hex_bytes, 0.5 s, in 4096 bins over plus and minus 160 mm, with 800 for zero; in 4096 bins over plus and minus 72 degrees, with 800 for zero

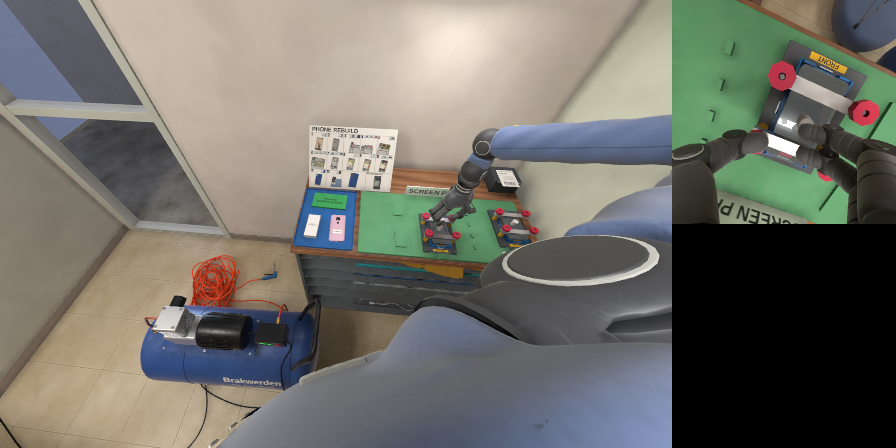R 448 797 638, 1 100 1, -97 1 -23, 32, tips 0 -30 159, 15 25 160, -15 25 161. Base. Head -28 52. Camera 878, 0 79 61, 100 0 0

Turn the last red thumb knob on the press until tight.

77F6E4807800800800CA48008008008008008008008008007FF7FF7FF800800
